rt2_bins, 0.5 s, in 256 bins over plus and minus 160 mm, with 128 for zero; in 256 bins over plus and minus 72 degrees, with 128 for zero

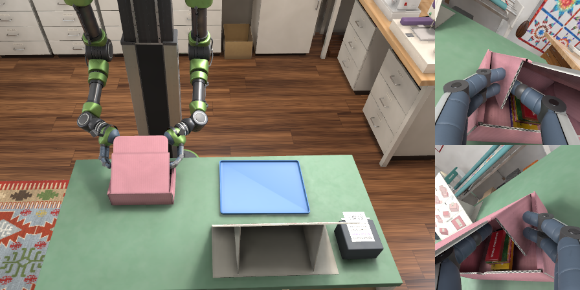R 465 -67 971, 90 33 -29, 13 -82 -55, 40, tips 0 -29 145, 12 28 147, -12 27 146. L 469 126 959, 94 -24 -26, -11 -90 43, 0, tips 0 4 143, 12 -10 146, -12 -15 146. Base. Camera 1308 270 1971, -68 4 -74, 4 100 1

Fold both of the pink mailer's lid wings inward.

0 127 123 128 128 129 128 154 128 124 128 128 130 128 128 133 128 128 128 128 128 128 128 240 128 141 133 128 115 132 128 118 130 128 128 128
